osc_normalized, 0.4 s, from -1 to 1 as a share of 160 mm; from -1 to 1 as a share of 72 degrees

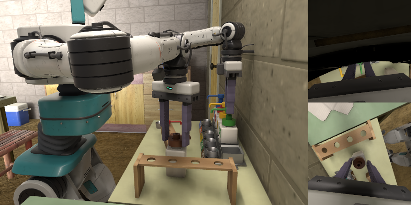R 387 -166 109, 0 0 -100, -81 59 0, 58. L 576 3 151, 1 0 -100, -9 -100 0, 26. Base. Camera 384 -769 359, -9 97 -23, 100 8 -3

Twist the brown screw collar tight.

[0.001, 0.003, 0.001, -0.001, -0.005, 0.037, 0.40, 0.000, 0.000, 0.000, 0.000, 0.000, 0.000, 0.99, 0.000, 0.000, 0.000]
